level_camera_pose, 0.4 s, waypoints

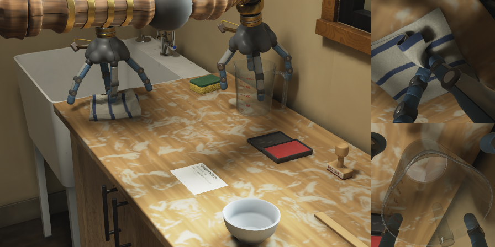R 199 636 1684, 12 98 13, 99 -12 4, 164, tips 0 -92 179, 92 0 179, 0 92 179, -92 0 179. L -232 701 1741, 3 100 -8, -42 9 90, 0, tips 0 5 182, 123 0 173, 1 -15 183, -124 0 172. Camera 1635, 0 42 91, 100 1 0
R550659671512598513599488504164t500500500i500500500m500500500r500500500 L442675685503600492458509590000t500500500i500500500m500500500r500500500

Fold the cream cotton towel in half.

R550659671512598513599488504165 L442667686503600492458509590000t500483491i493500504m500528484r508500505
